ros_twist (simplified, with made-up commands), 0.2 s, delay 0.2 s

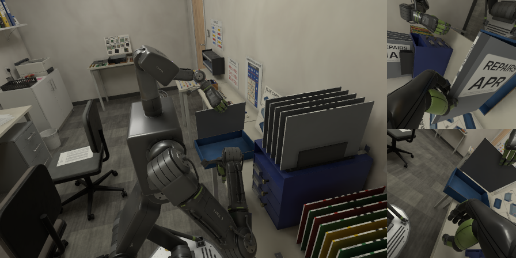R 261 37 113, 0 1 -100, 4 100 1, 32, tips 15 23 124, 21 70 126, 4 71 125, -13 71 122, -27 73 109. L 374 407 261, 57 19 -80, 2 97 24, 0, tips 15 -39 124, 21 -54 126, 4 -54 125, -13 -54 121, -28 -52 109. Base. Camera 59 -716 834, 11 86 -50, 98 -19 -10

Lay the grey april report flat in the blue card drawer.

right_twist: {linear: {x: 0.000, y: 0.000, z: 0.000}, angular: {x: 0.00, y: 0.00, z: 0.00}}
right_gripper: {position: 0.032}
right_thumb: {thumb_x: 0.000, thumb_y: 0.000, thumb_z: 0.000}
right_index: {index_x: 0.000, index_y: 0.000, index_z: 0.000}
right_middle: {middle_x: 0.000, middle_y: 0.000, middle_z: 0.000}
right_ring: {ring_x: 0.000, ring_y: 0.000, ring_z: 0.000}
right_little: {little_x: 0.000, little_y: 0.000, little_z: 0.000}
left_twist: {linear: {x: 0.005, y: 0.022, z: -0.118}, angular: {x: 0.02, y: 0.05, z: 0.04}}
left_gripper: {position: 0.000}
left_thumb: {thumb_x: 0.000, thumb_y: 0.000, thumb_z: 0.000}
left_index: {index_x: 0.000, index_y: 0.000, index_z: 0.000}
left_middle: {middle_x: 0.000, middle_y: 0.000, middle_z: 0.000}
left_ring: {ring_x: 0.000, ring_y: 0.000, ring_z: 0.000}
left_little: {little_x: 0.000, little_y: 0.000, little_z: 0.000}
cmd_vel: {linear: {x: 0.000, y: 0.000}, angular: {z: 0.00}}
